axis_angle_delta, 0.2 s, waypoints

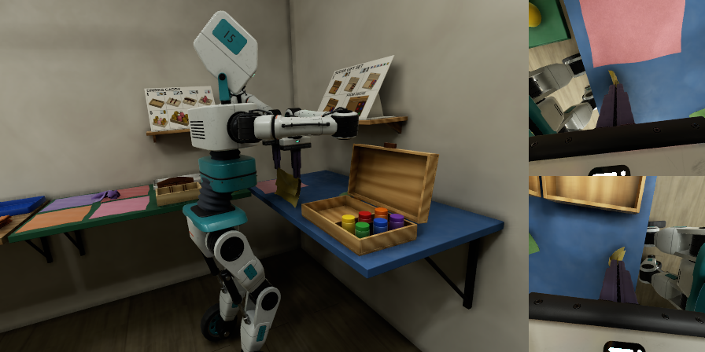R 307 -146 947, 0 0 -100, -98 20 0, 2. L 354 79 947, 0 0 -100, 98 -21 0, 2. Base. Camera -401 -1083 1234, 49 84 -23, 85 -51 -8

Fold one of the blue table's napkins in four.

right position: 0.0 0.0 0.2; rotation: 0.03 1.00 -0.08 0.2; gripper: 0.0
left position: -0.1 0.1 0.2; rotation: 0.73 0.65 0.20 0.2; gripper: 0.0
base: 0.0 0.0 0.0
